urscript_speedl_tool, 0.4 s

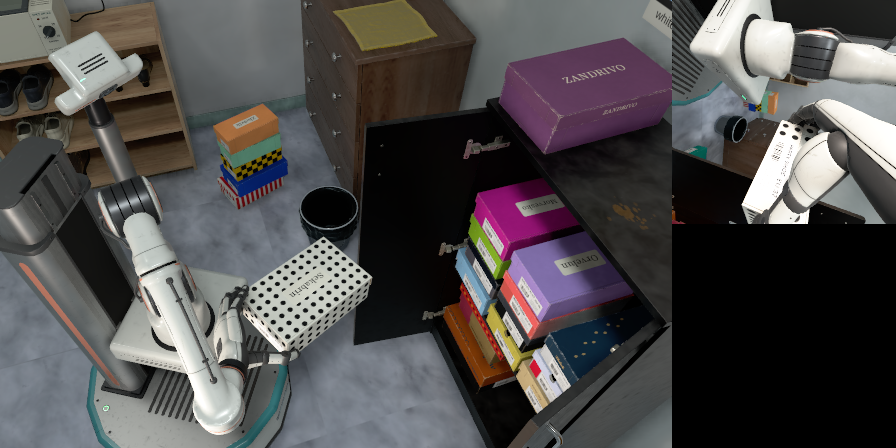R -158 1113 605, 61 50 61, -71 0 71, 136, tips 22 -25 169, 30 159 170, 6 158 172, -17 164 163, -40 150 144. Base. Camera 1870, 0 77 64, 100 0 0

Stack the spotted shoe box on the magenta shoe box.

speedl(in_tool([0.001, 0.000, -0.001, 0.00, 0.00, 0.00]), a=5)
rq_move(0)
set_thumb([-0.003, -0.002, 0.000])
set_index([0.000, 0.000, 0.000])
set_middle([0.000, 0.000, 0.000])
set_ring([0.002, -0.003, 0.000])
set_little([0.000, 0.000, 0.000])
set_base([0.057, -0.040, -0.172])
